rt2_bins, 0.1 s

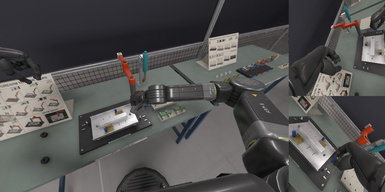R 430 -25 140, 7 4 -100, 83 55 8, 3, tips 15 39 124, 24 58 125, 6 55 125, -10 43 56, -22 42 51. L 452 359 371, 0 0 -100, -82 57 0, 12, tips 15 -33 125, 24 -60 126, 6 -61 125, -10 -40 66, -22 -39 60. Base. Head -9 47. Camera 72 -11 617, 67 -11 -73, -15 -99 0

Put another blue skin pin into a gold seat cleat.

0 120 146 127 128 129 118 255 128 128 128 128 128 128 128 128 128 128 128 128 128 128 128 128 128 128 128 128 128 222 128 128 128 128 128 128 128 128 128 128 128 128 128 128 128 128 128 128 128 128
